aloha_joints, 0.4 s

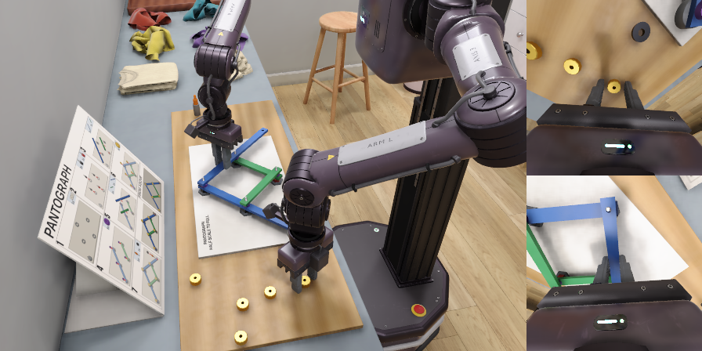R joints 89 4 -115 72 -66 7 114, 505 2 843, 0 0 -100, 71 -70 0, 18. L joints 83 75 -115 104 -60 -9 60, 381 387 806, 0 0 -100, -84 -54 0, 37. Torso joints 753. Base. Camera 540 924 1541, -12 -77 -63, -98 18 -3
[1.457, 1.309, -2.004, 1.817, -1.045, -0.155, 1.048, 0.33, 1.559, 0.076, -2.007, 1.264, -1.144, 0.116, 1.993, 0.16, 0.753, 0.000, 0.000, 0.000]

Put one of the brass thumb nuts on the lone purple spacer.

[1.456, 1.310, -2.003, 1.818, -1.046, -0.155, 1.049, 0.00, 1.558, 0.075, -2.008, 1.264, -1.143, 0.115, 1.993, 0.30, 0.753, 0.000, 0.000, 0.000]
